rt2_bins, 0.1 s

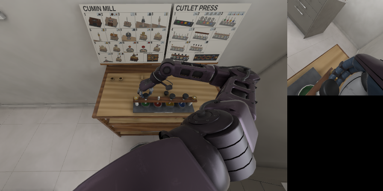R 365 -196 148, 0 0 -100, 33 94 0, 25, tips 12 19 104, 20 57 105, 4 56 105, -8 35 47, -18 35 42. Base. Head -30 57. Camera 111 -38 610, 47 -27 -84, -50 -87 0

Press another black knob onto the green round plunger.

0 128 128 128 128 128 128 224 128 128 128 128 128 128 128 128 128 128 128 128 128 128 128 128 128 128 128 128
